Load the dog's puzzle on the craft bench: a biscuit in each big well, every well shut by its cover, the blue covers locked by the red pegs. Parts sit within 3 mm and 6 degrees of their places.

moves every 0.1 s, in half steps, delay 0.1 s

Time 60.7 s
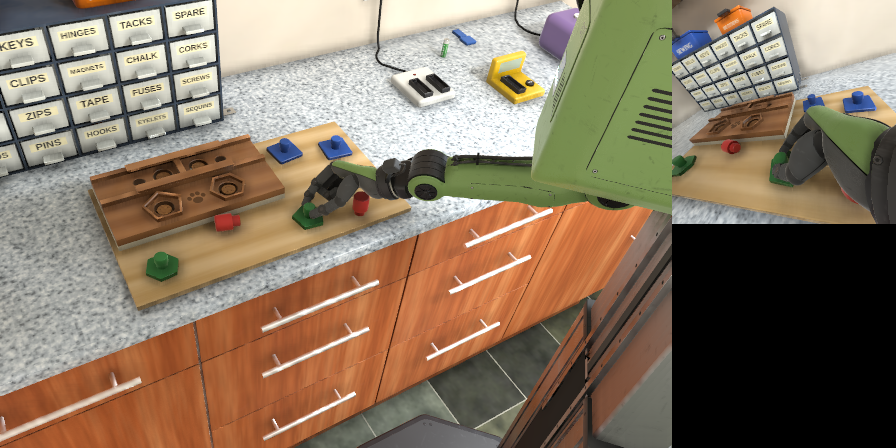C546 R505693448429561464455501590008t515530624i516561625m506544567r490541559e619644425

R496440499m500500497r500501498
R490418498502498500500
R470408495504498503500
R448412493503500505500m500501499r500501499
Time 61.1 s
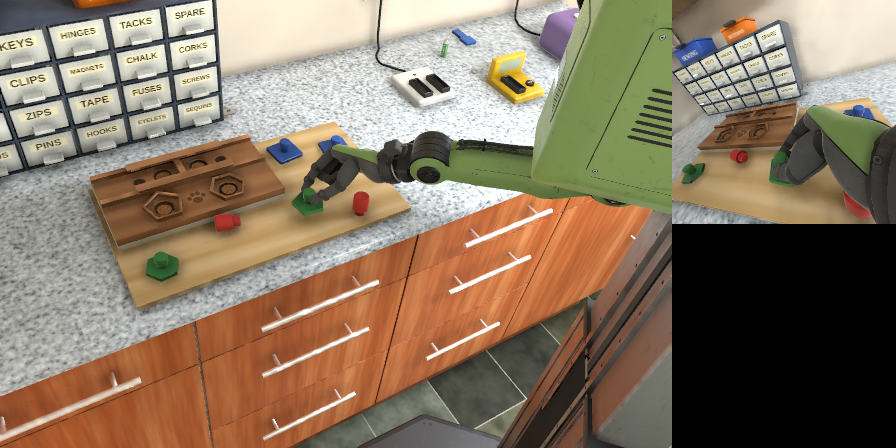C546 R504682448430562464455501589008t515530624i516561625m507544564r490542556e621643427

R422428492501502506500
R406446493499502506500
R396468491497500504500
R392484491496500501500
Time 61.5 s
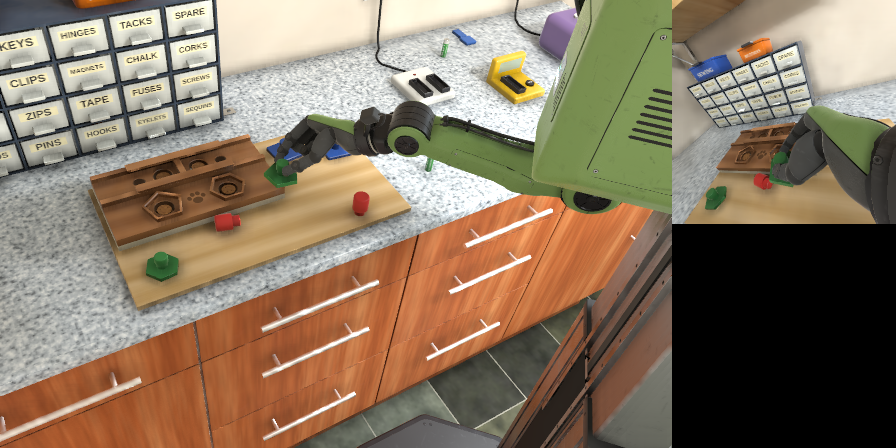C546 R490667447427559465456498590008t515530624i516561625m507545563r490543556e608647424

R390494492496498499500
R390500492498496498500
R390506492500494498500
R392512493500492498500
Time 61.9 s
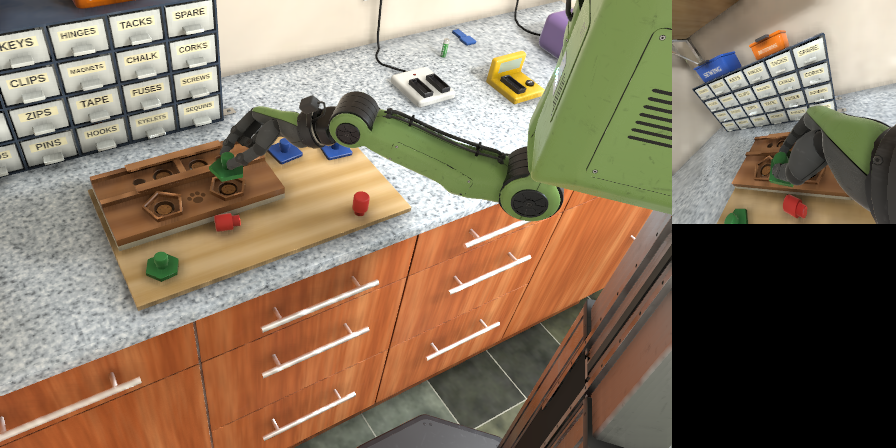C546 R467665445428559463454500589008t515530624i516561625m507545563r490543556e584649421

R397524494502494498500
R410538494500494498500
R438554497501496496500
R465562500501498496500
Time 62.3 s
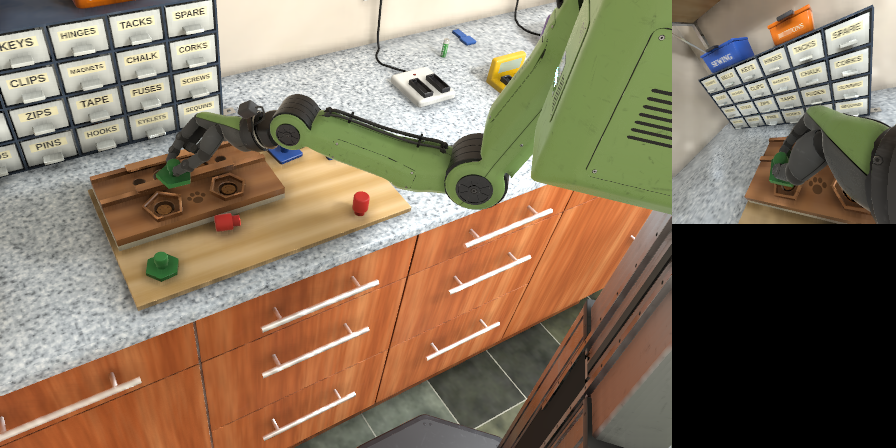C546 R444671442431560459450501586008t515530624i516561625m507545563r490543556e560643423

R487556502
R500542502
R504522503
R502512502
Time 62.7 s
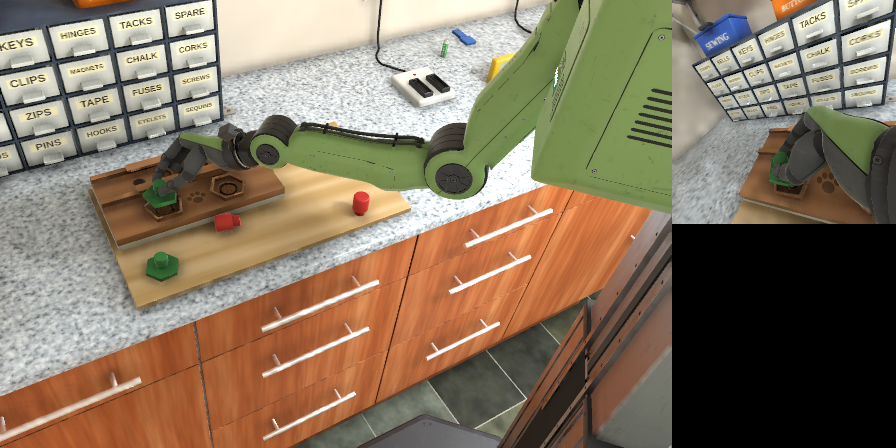C546 R441680442432561459449501586008t515530624i516561625m507545563r490543556e557642424

hold
hold
hold
hold
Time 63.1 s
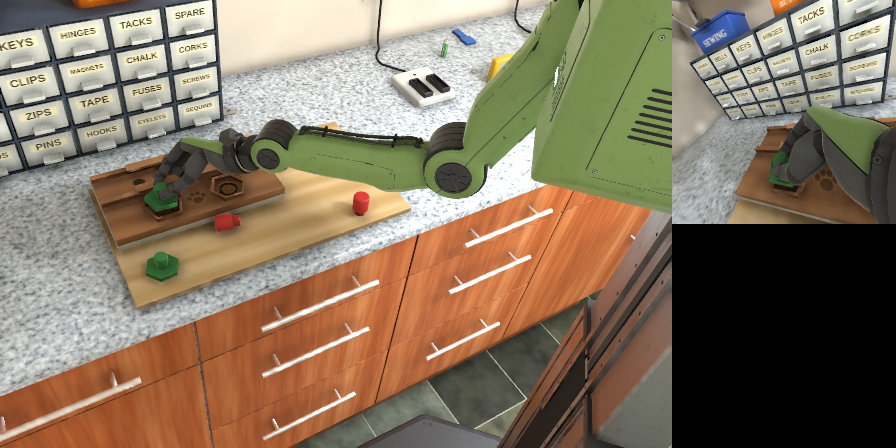C546 R441682443432561459449501586008t515530624i516561625m507545563r490543556e557642424

hold
R500502498502498498500
R498506498507496497500
R499508496507494497500
R498508498
R500508500
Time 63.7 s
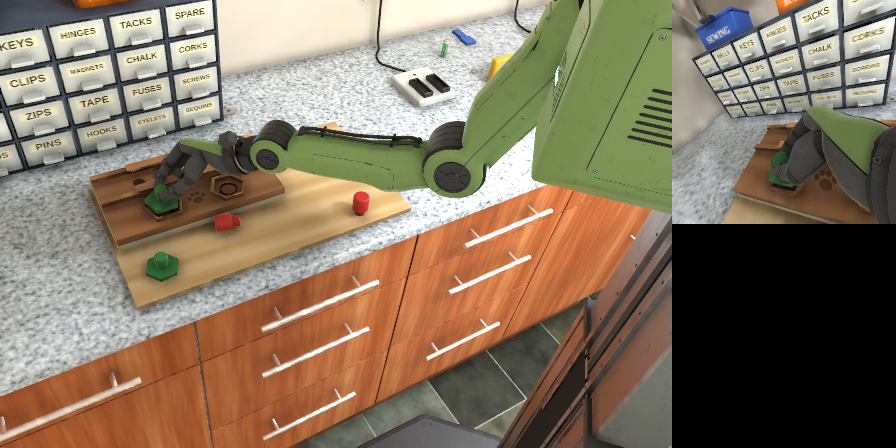C546 R441683442434564460447499585008t515530624i516561625m507545563r490543556e557642424

R500510500500500500500
R500512500
R500512500
R500508500
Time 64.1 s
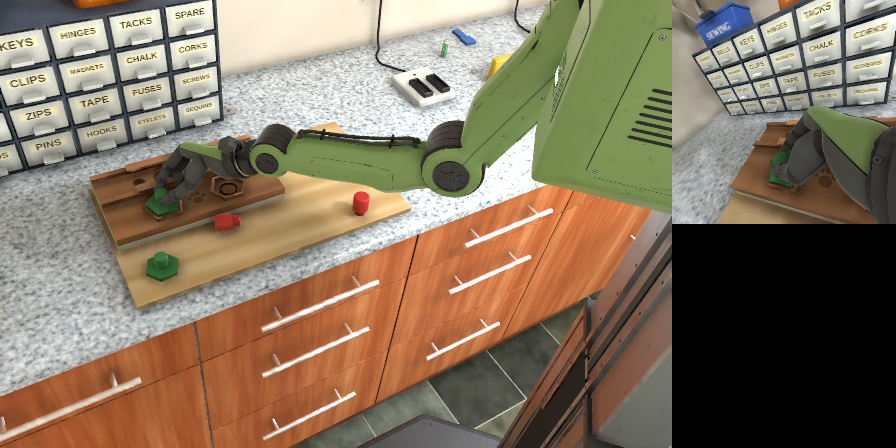C546 R441685442435564460447499585008t515530624i516561625m507545563r490543556e556642424

R500504500
hold
hold
Rt501506499i501495499
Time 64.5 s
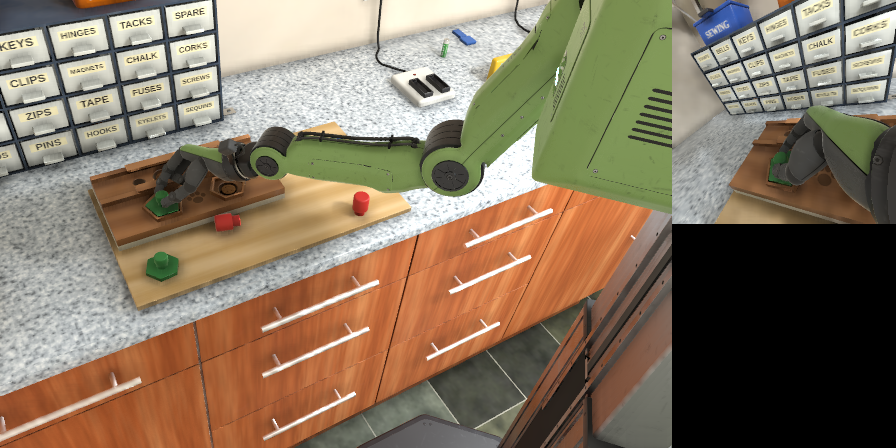C546 R441686442434564460447499585008t515530624i516561625m507545563r490543556e556641424

Rt500499500i500499500
Rt500498500i500501500
Rt500497500i500502500
Rt500497500i500504500
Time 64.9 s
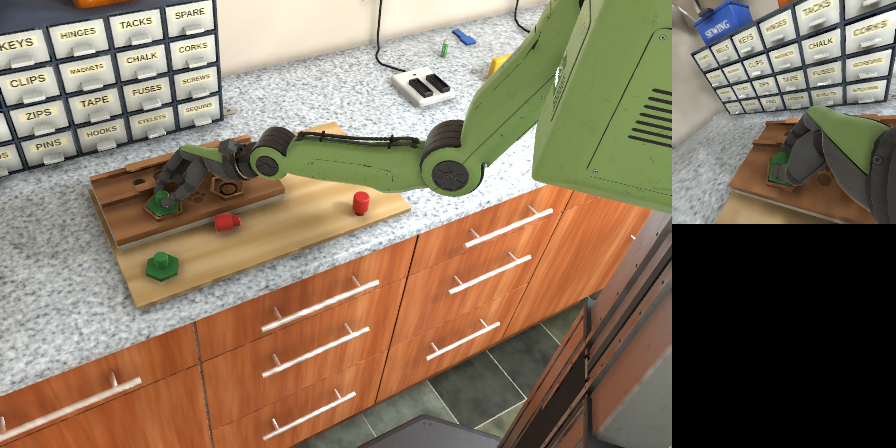C546 R441686442434564460447499585011t515528624i516563626m507545563r490543556e556641424

Rt500496500i500507500m500500502r500499502
Rt500498500m500500504r500498506
Ri499503500m500500506r500497507
Rm500500506r500498506
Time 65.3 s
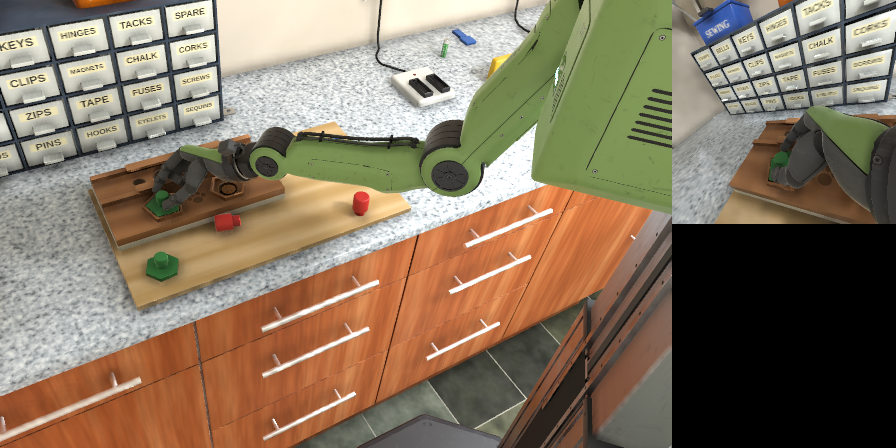C546 R441686442434564460447499585018t515525624i516569626m507545566r490541559e556641424

Rm500500506r500500505
R502492500t500497500i500502500m500500502
R508480503m500500502r500500502
R523470518500504500500m500500502
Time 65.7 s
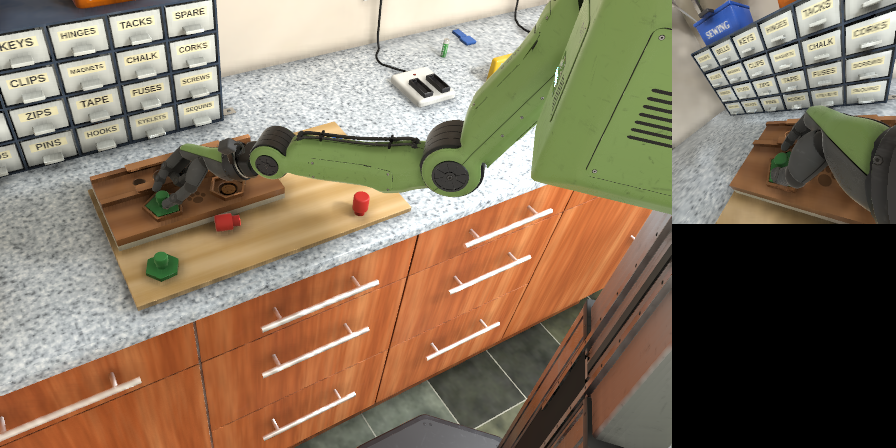C546 R441685442434564460447499585020t515523624i515571626m507544572r490541565e556642424

R544466538500508502500m500499503
R565472558500512502500m499499501
R577486569500514500500m499500501
R582498576498516500500
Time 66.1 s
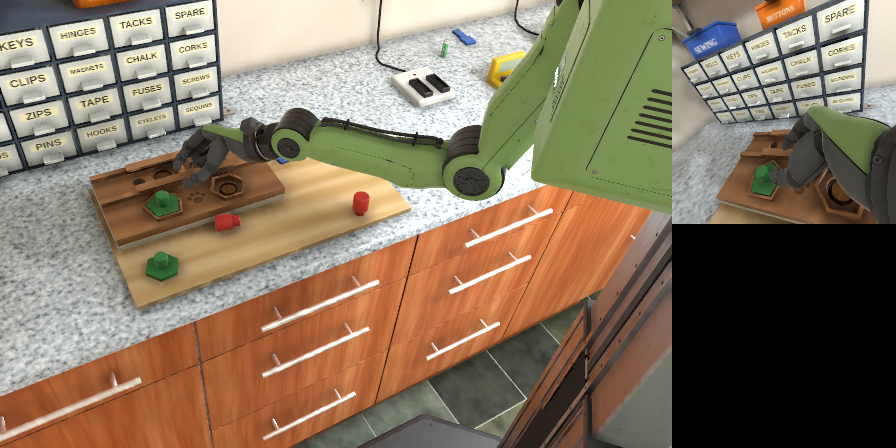C546 R451679451432563464453499588021t515522624i515572626m506543574r490540566e565645427

R580504575498516502500
R580508577500514502500
R582510578500514502500
R581508580500514502500
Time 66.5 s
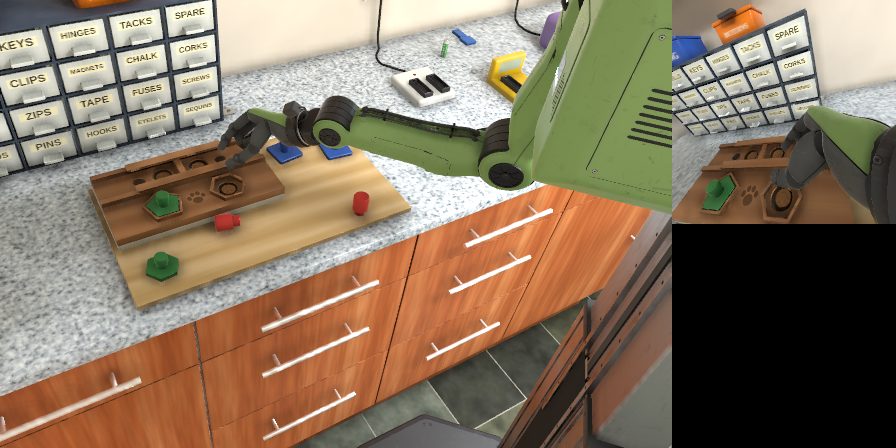C546 R468680467428563471462499593021t515522624i515572626m506544574r490540566e581647436

R581508580499512504500
R581508580499510504500
R581508580500508502500
R579506581500506500500
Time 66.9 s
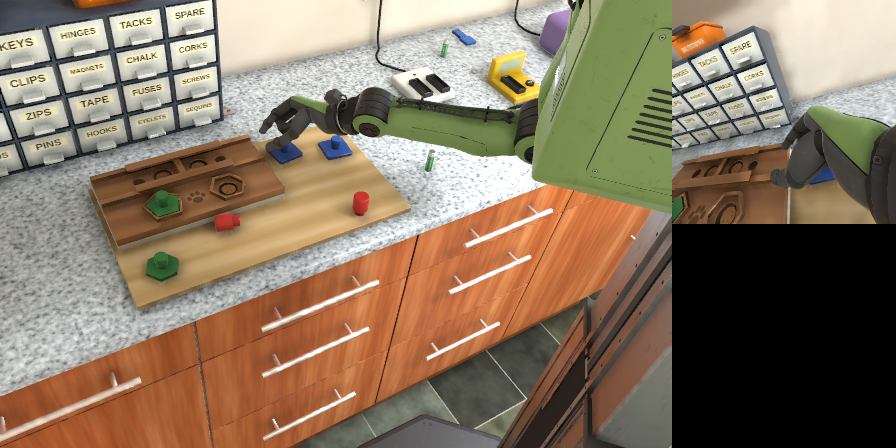C546 R485682484424561476470499595021t515522624i515572626m506544574r490540566e597644448

R579508581500506500500
R579508581
R579508579
R574506574
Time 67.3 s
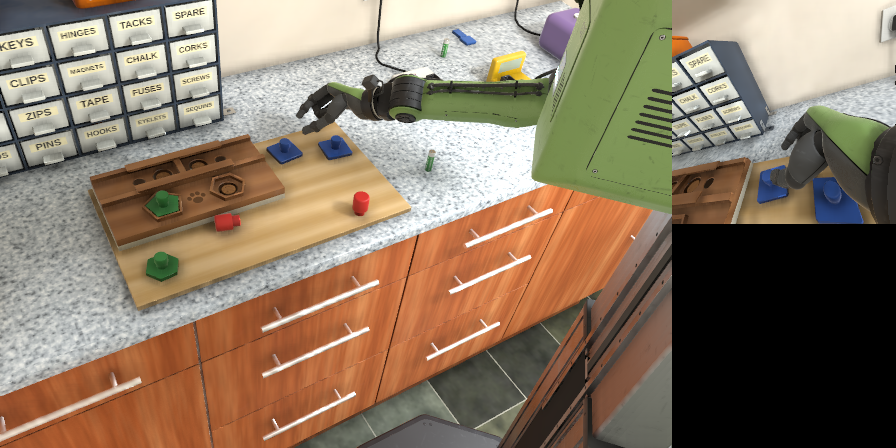C546 R501683500423561479473499596021t515522624i515572626m506544574r490540566e610636461

R563506566498500502500
R546504549
R525504529
R510502512
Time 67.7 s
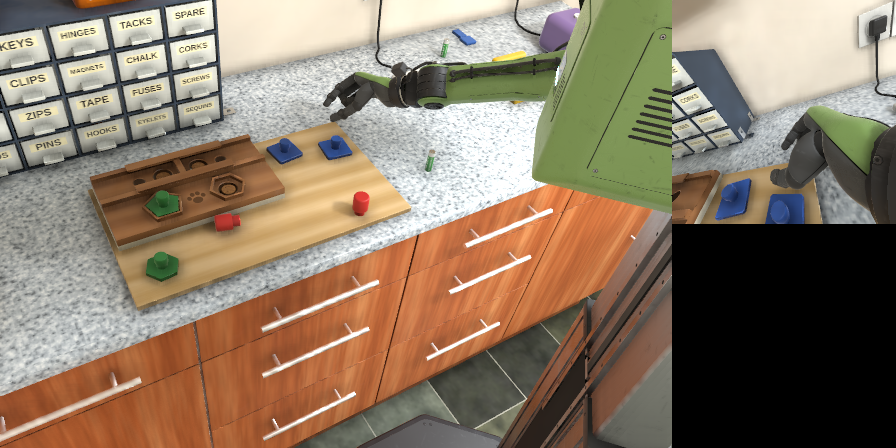C546 R514684512423560478472500596021t515522624i515572626m506544574r490540566e617626471

hold
R500500500
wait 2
B500500504
B500500515
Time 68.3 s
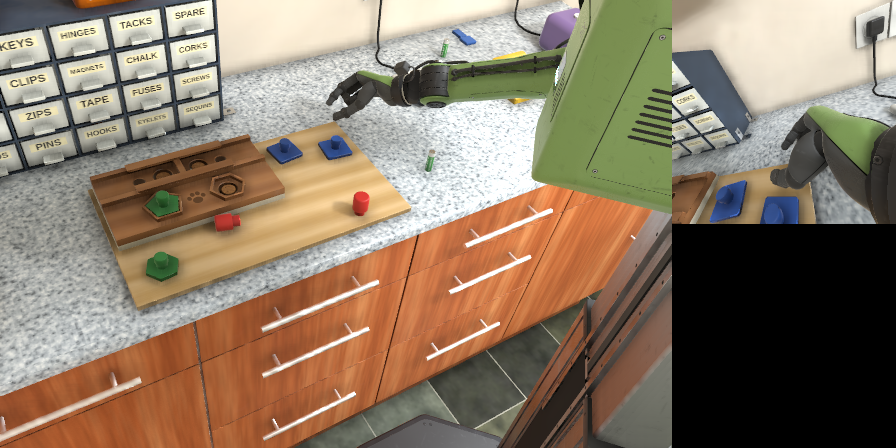C546 R514685513423560478473500596021t515522624i515572626m506544574r490540566e618625472

B500500525
R498500498 B500500524
hold
R502500500
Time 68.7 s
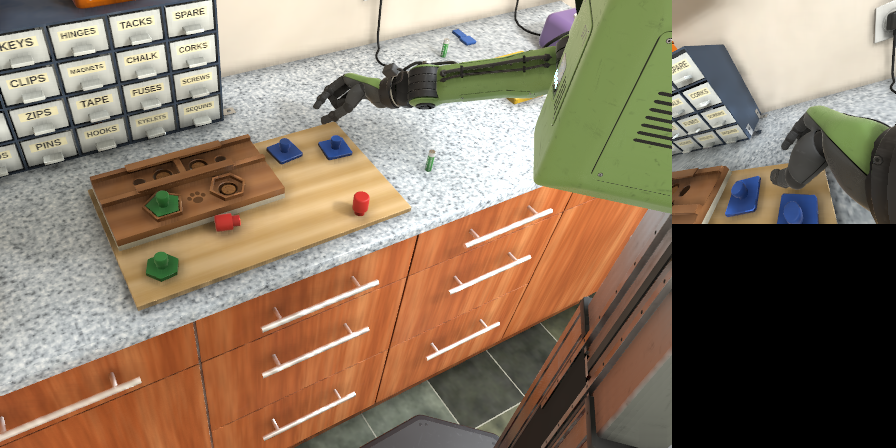C546 R507685509424560474468500595021t515522624i515572626m506544574r490540566e613625473

hold
hold
hold
hold
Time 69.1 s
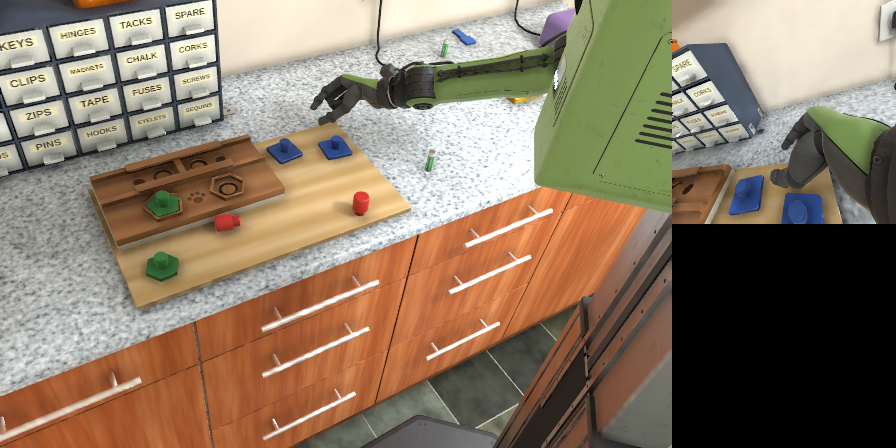C546 R507685508425560474467500594021t515522624i515572626m506544574r490540566e612625473

R498500500500500500500
hold
hold
R512500492500496500500
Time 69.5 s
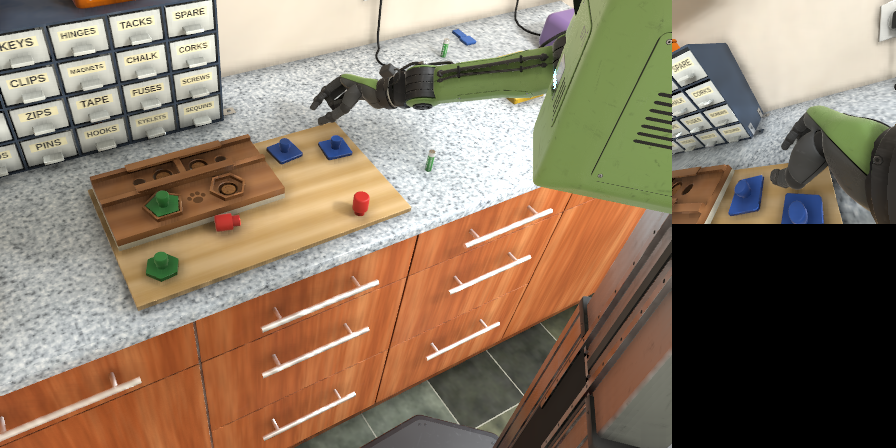C546 R507685508424560474467500595021t515522624i515572626m506544574r490540566e612625473

R523502484500490500500
R537506474500484500500
R546512468500482498500
R543522467500486498500
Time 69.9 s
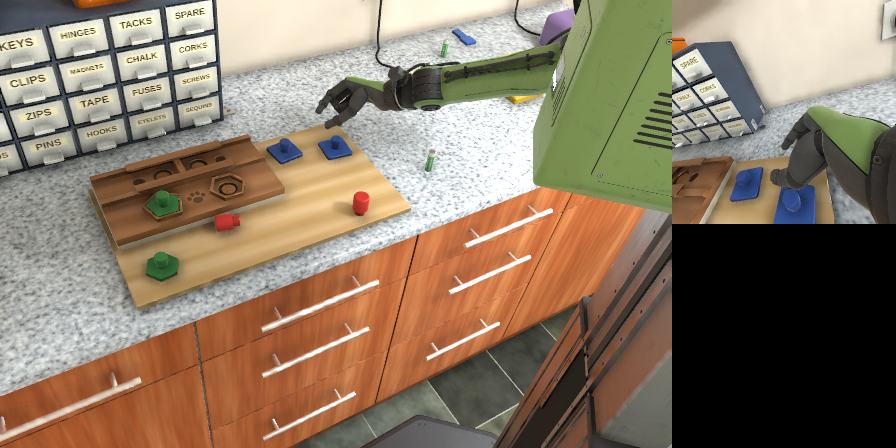C546 R511685505426560469462500592021t515522624i515572626m506544574r490540566e616623474

R530530471
R512532480498500500500
R500528488498504500500
R497518495500504500500
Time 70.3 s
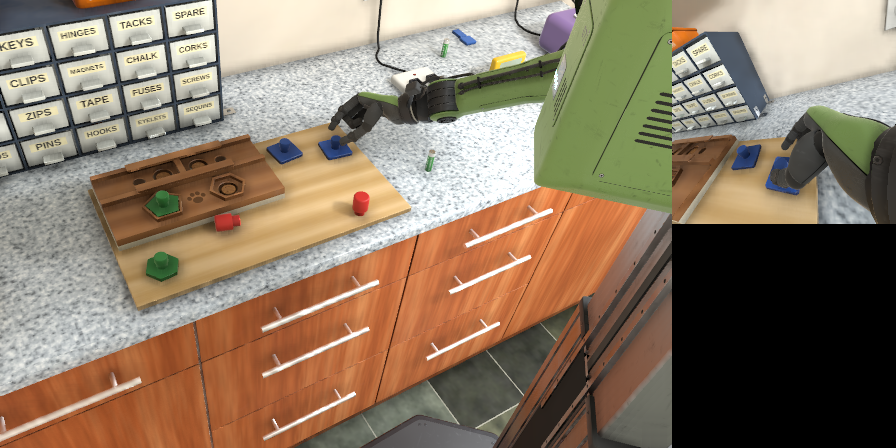C546 R517691500429561465456501590021t515522624i515572626m506544574r490540566e619624471

R498508498
hold
hold
Rt500504500i500494499
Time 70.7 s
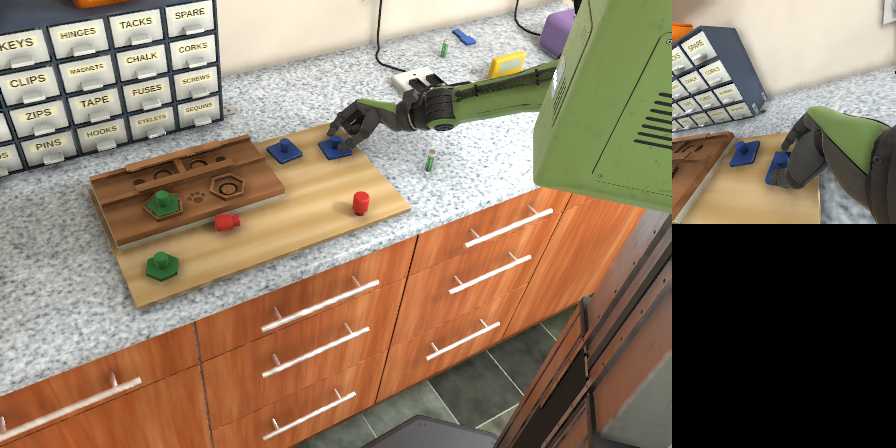C546 R517693499428561466458501591021t515522624i515572626m506544574r490540566e618626469

Rt500511500i500493499
Ri500494500
R500500500t500504500i500496500
Rt500503500i500496500
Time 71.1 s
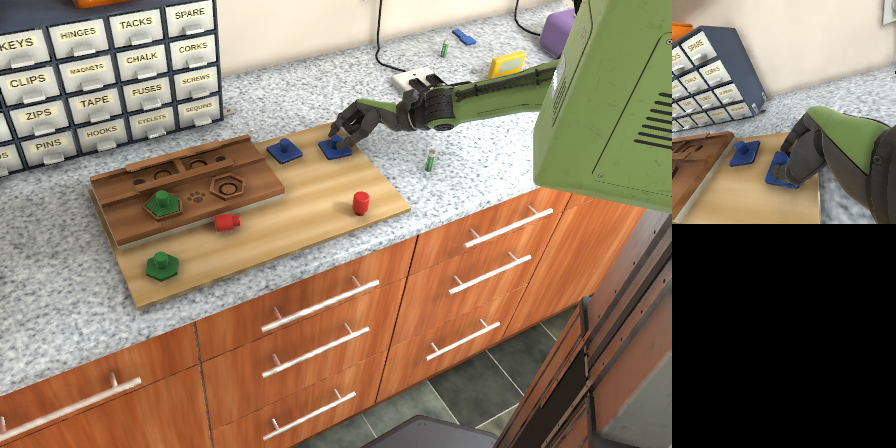C546 R517693499428561466458501591010t515530624i515566625m506544574r490540566e618626469

Rt500501499i500498499
Rt500506498i500494498m500500498r500500499
Rt501510497i501490497m500500497r500500497
Rt501511497i501490497
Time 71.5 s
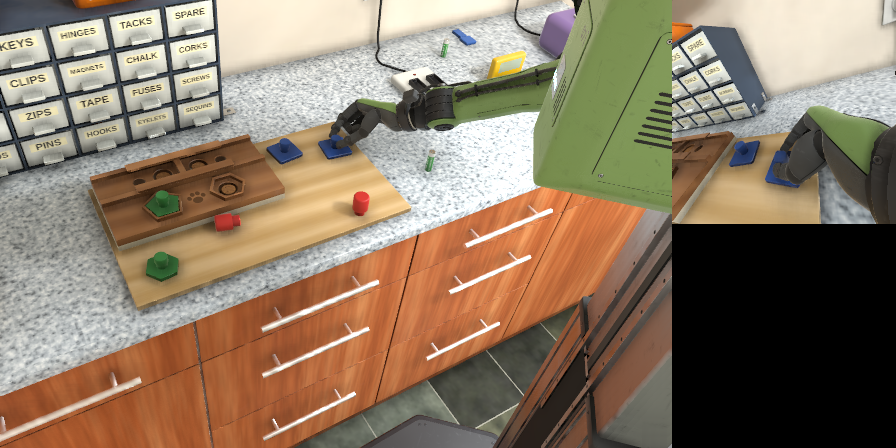C546 R517693499428561466458501591008t515531624i515564625m506544573r490540565e618626469

Rm500500497r500500497
Rm500500497r500500497
Rm500500497
Rm500500497r500500497
R500498500
R498486500500498500500m500500497r500501497
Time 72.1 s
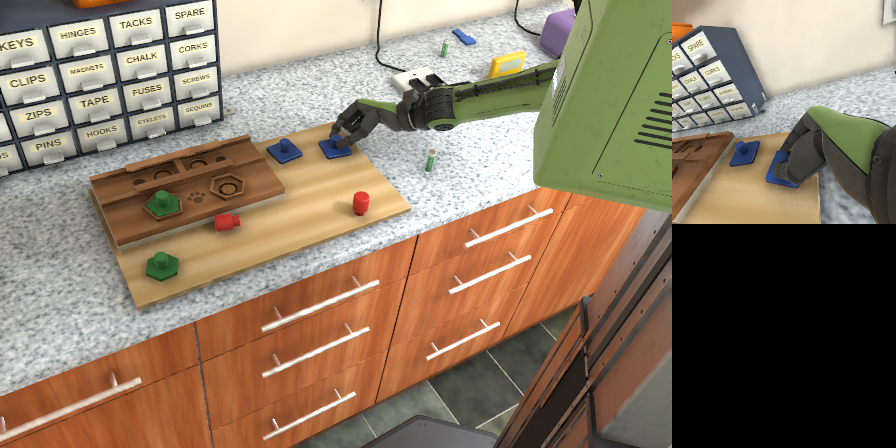C546 R517693499428561466458501591007t515532624i515563625m506544568r490540560e618626469

R495470503
R479450516500502500500m500500497r500501498
R460438531500508500500
R441434544500518500500m500501497r500501499
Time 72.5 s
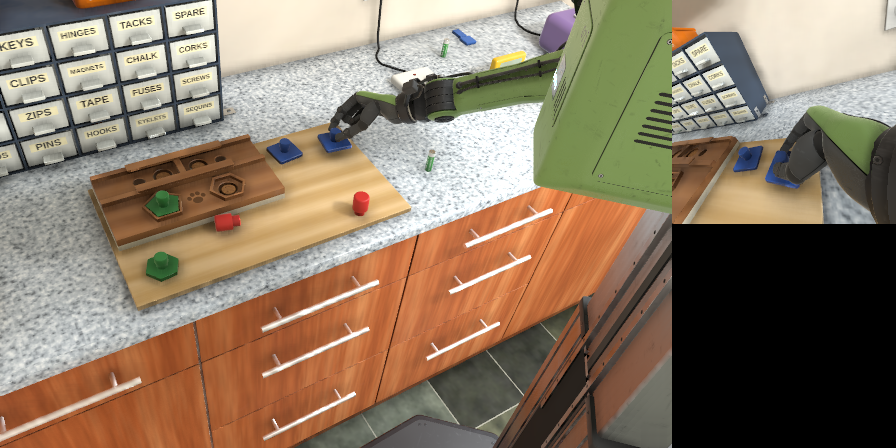C546 R514686501428561466458501591007t515532624i515563625m506544565r490541557e618621474

R432438549500526500500
R435448547502528500500
R444460539502526500500r500501499
R463476526500518500500
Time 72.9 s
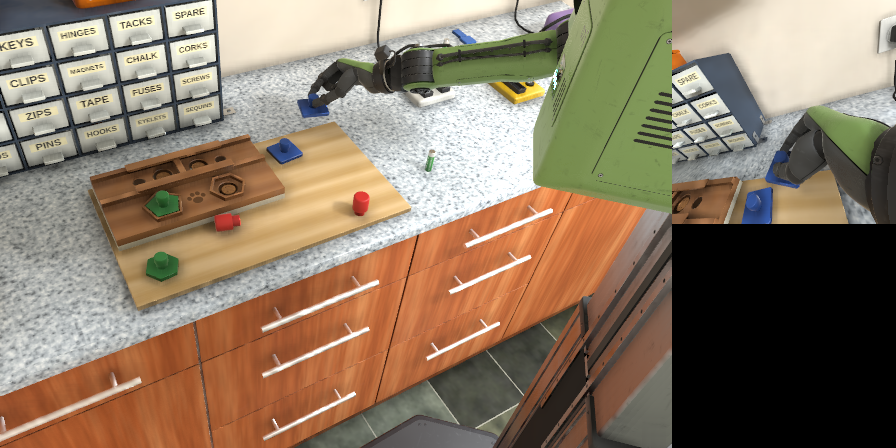C546 R501674511424561479474501597008t515532624i515563625m506545562r490542556e610622477

R479486513500510500500
R493494507
hold
hold
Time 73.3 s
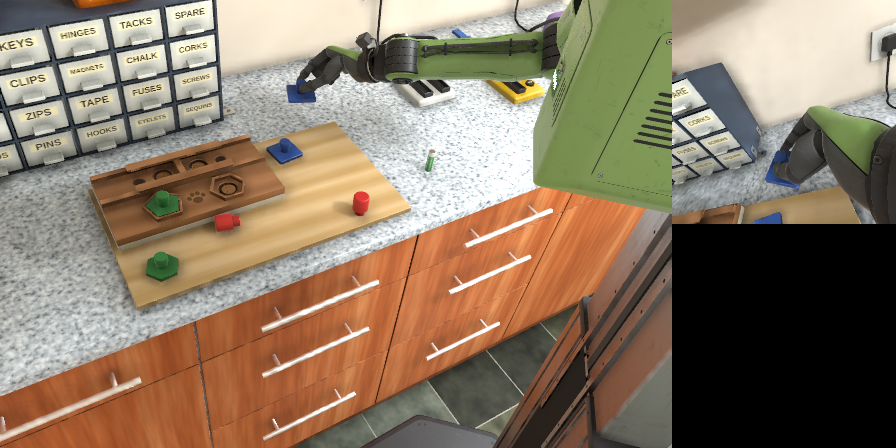C546 R497672514422561484481501598008t515532624i515563625m506545562r490543555e607623477

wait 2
B500500501
B500500508
B500500521
R498500498 B500500537
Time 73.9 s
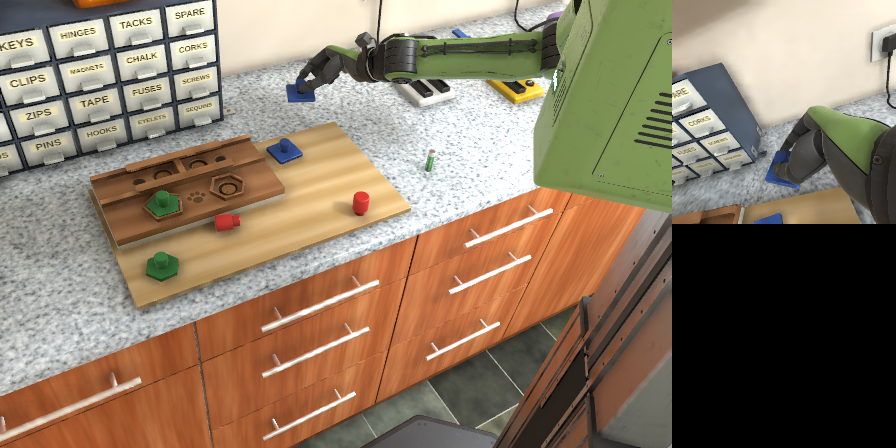C546 R497672514422561484480501598008t515532624i515563625m506545562r490543555e607623477

R496500497 B500500551
R495500495 B500500562
B500500570
B500500575
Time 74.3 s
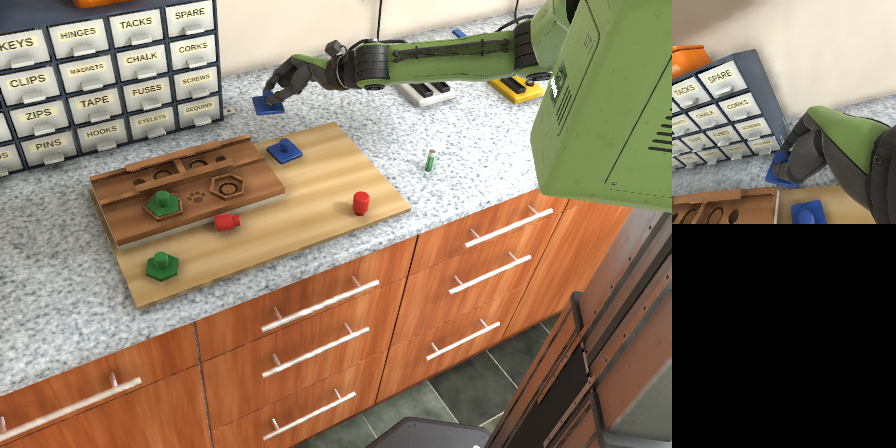C546 R479672499425561473467501594008t515532624i515563625m506545562r490543555e593624477

B500500576
B500500574
B500500569
B500500560
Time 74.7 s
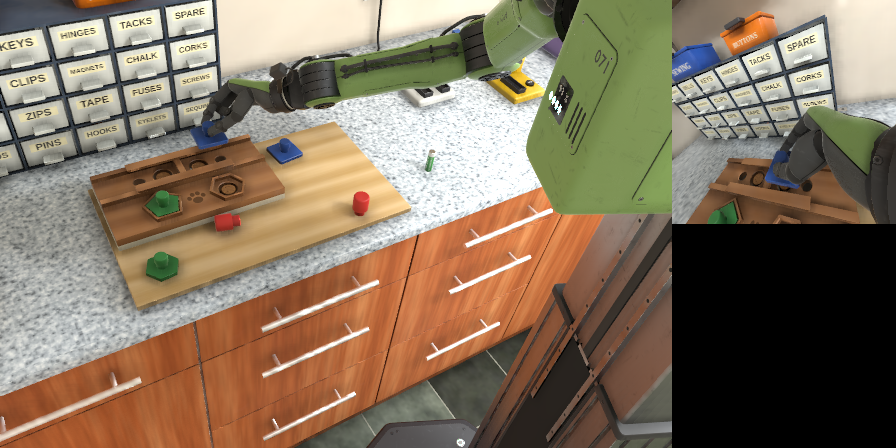C546 R452672467434561456445501584008t515532624i515563625m506545562r490543555e566624473

B500500549
B500500536
R502498502 B500500521
hold
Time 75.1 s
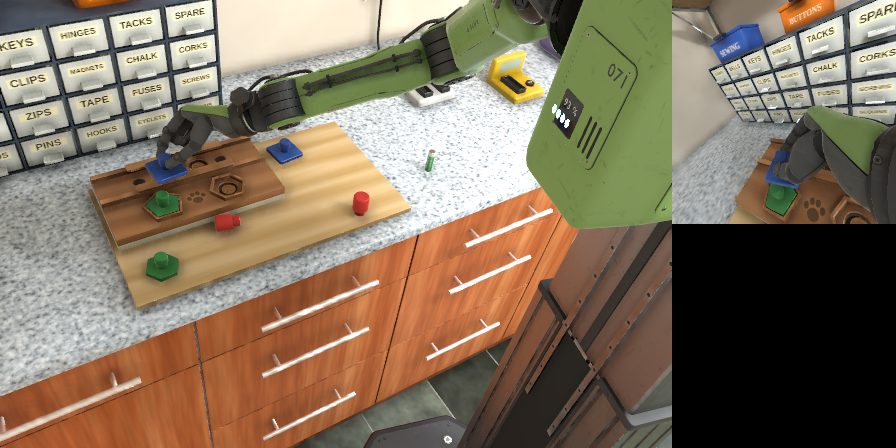C546 R442672448440561449436501576008t515532624i515563625m506545562r490543555e556624469

R501498504
hold
hold
hold
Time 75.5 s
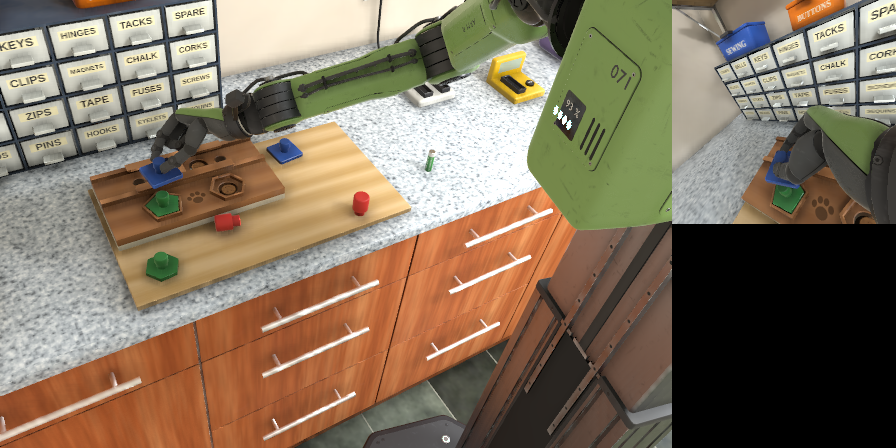C546 R441672447440561448435501576008t515532624i515563625m506545562r490543555e555623469

hold
R486502501500504500500
R469506505500510500500
R440512507500516500500
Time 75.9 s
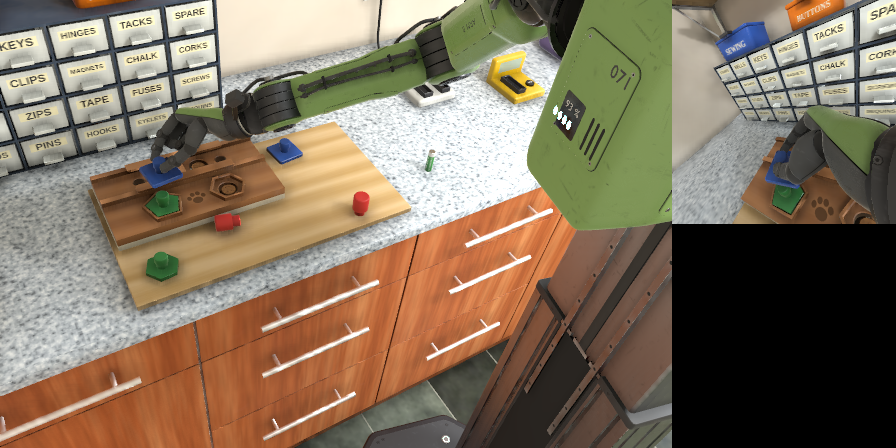C546 R440672447440561448435501576008t515532624i515563625m506545562r490543555e554624468

R415518511500518500500
R404524513500518500500
R412528513500512500500
R442528508500506500500
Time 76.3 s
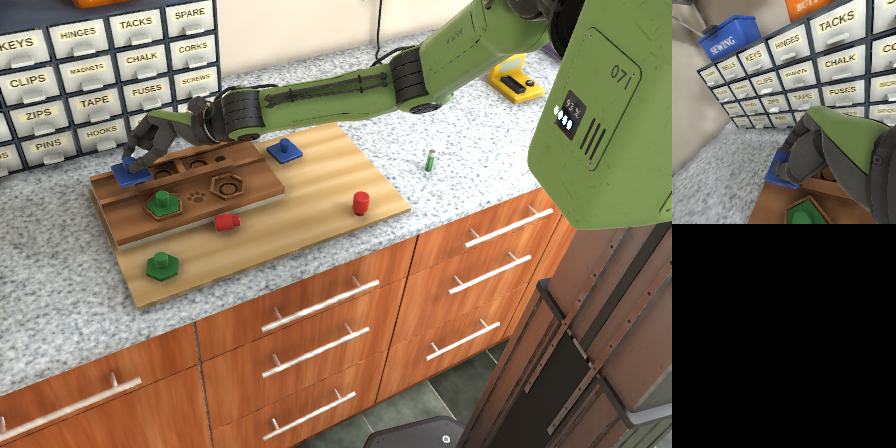C546 R425676450434561456445501583008t515532624i515563625m506545562r490543555e542631456

R472526507
R493516507
R499508504
hold
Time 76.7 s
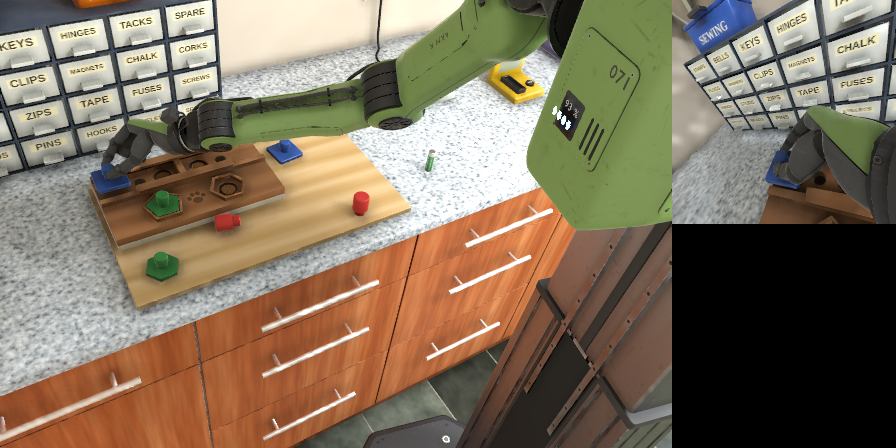C546 R417681451433560457447501585008t515532624i515563625m506545562r490543555e533632448

hold
hold
hold
hold
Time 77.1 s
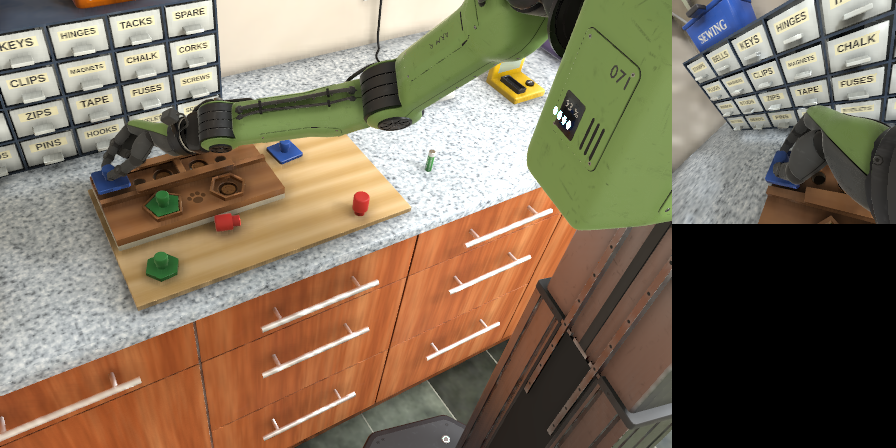C546 R417681451433561457447501585008t515532624i515563625m506545562r490543555e533632448

R500502502
R499506504502498502500
R500510502
R498510500
R498510500
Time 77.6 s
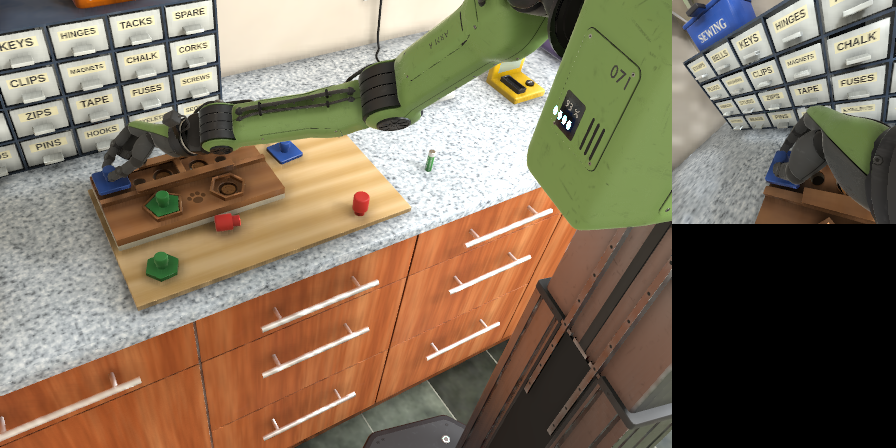C546 R416683452433560457446500584008t515532624i515563625m506545562r490543555e532632447

R500510500
R502510500500500500500
R500510500
R500510500
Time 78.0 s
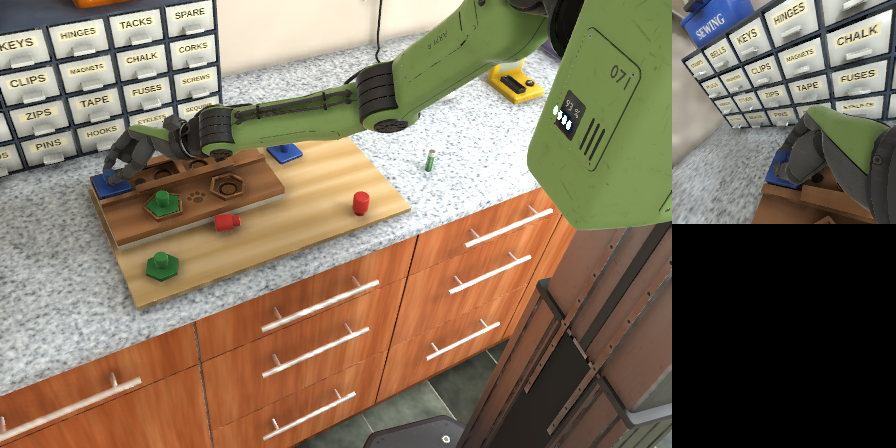C546 R416685452433560457446500584008t515532624i515563625m506545562r490543555e531632446

R500512500
hold
R500508502
Rt500512497i501493499
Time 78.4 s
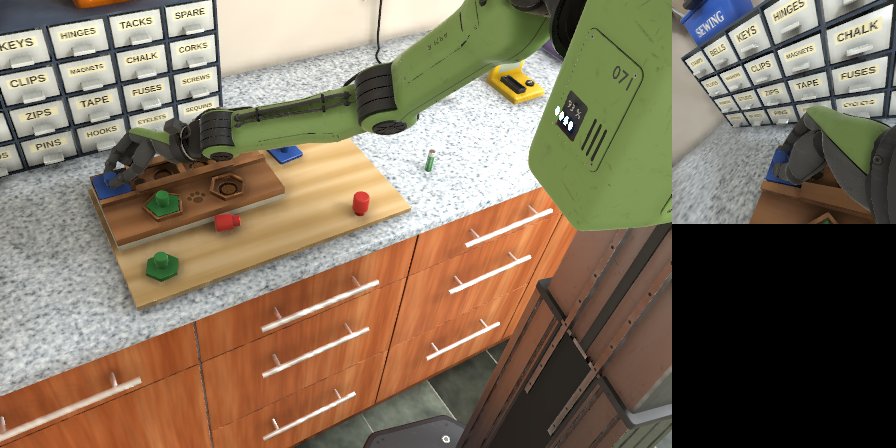C546 R416686451433560456446500584009t515530624i515562624m506545562r490543555e530632445

hold
hold
R500496502
R500486502
R500480502500502500500t501513496
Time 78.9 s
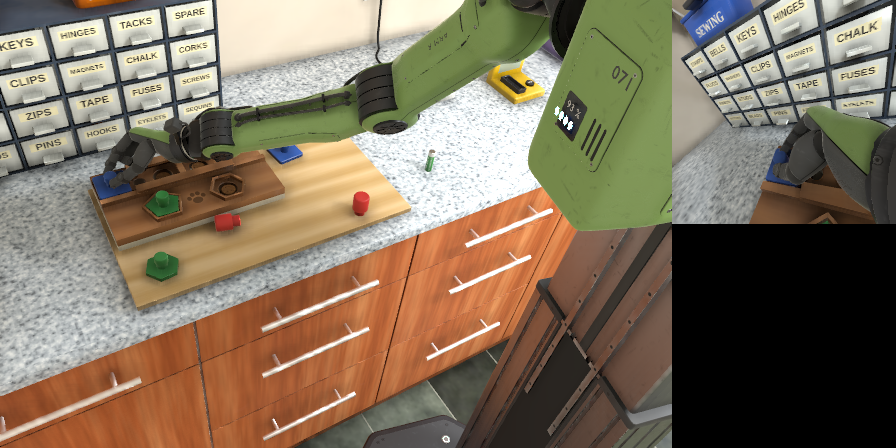C546 R417685451433560457446500584008t515531624i515563625m506545562r490543555e531632445

R500478498
R500482498
Rt501509497i502489496
hold
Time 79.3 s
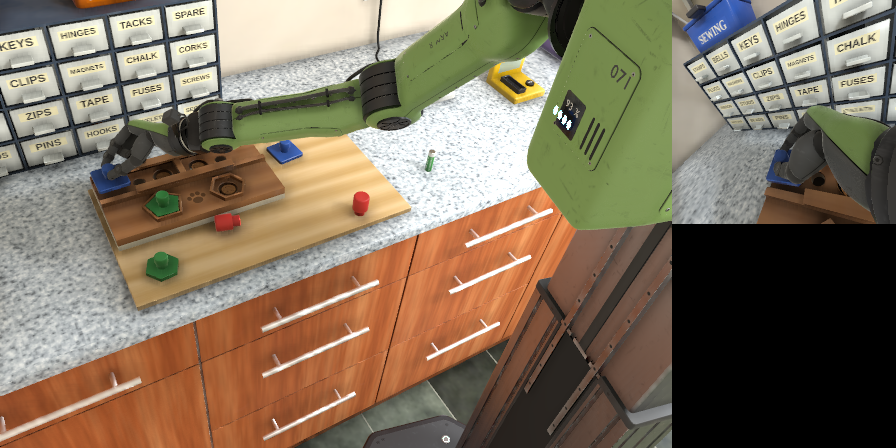C546 R416682452433560457446500584007t515533624i515564626m506545562r490543555e532632448

hold
Rt501510497i501491497
hold
hold
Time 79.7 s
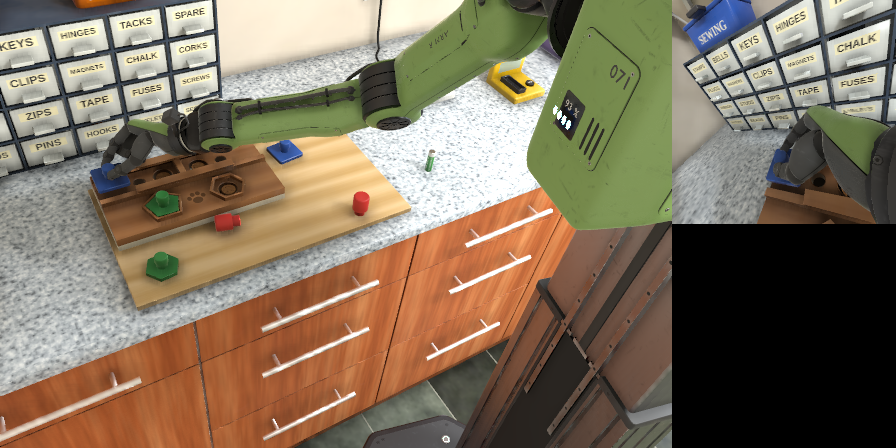C546 R416682452433560457446500584008t515532624i515564625m506545562r490543555e532632448

hold
hold
R500498498
hold
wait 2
